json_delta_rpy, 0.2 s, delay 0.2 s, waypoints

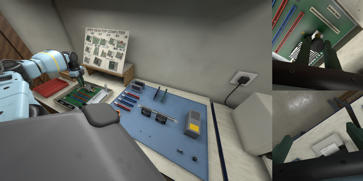R 331 -374 400, 0 0 -100, 0 100 0, 110. L 241 789 75, 0 0 -100, 64 77 0, 25. Base. Head 49 41. Camera 180 63 509, 49 56 -66, 75 -66 0

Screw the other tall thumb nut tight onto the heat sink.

{"right": {"position": {"x": 0.4, "y": -0.2, "z": 0.3}, "rotation": {"roll": -0.1, "pitch": 0.1, "yaw": 0.0}}, "left": {"position": {"x": 1.5, "y": -0.2, "z": 0.5}, "rotation": {"roll": 0.2, "pitch": -0.3, "yaw": -48.1}, "grip": 0.00}, "base": {"forward": 0.0, "left": -0.2, "turn_left": 0.0}, "head": {"pan": -0.1, "tilt": 0.0}}
